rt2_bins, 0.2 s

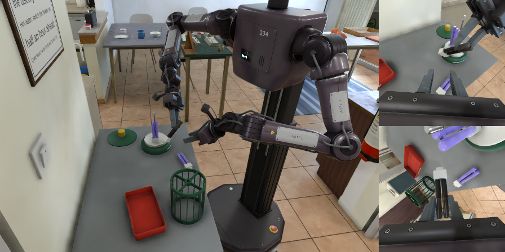R 407 -122 168, 30 65 -70, -70 -35 -63, 25. L 408 -16 169, 36 -72 -60, -90 -45 0, 34. Base. Camera 864 635 746, -48 -68 -55, -83 56 3

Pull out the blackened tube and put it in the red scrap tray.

0 142 154 123 107 94 167 219 126 167 118 127 127 156 177 128 128 128
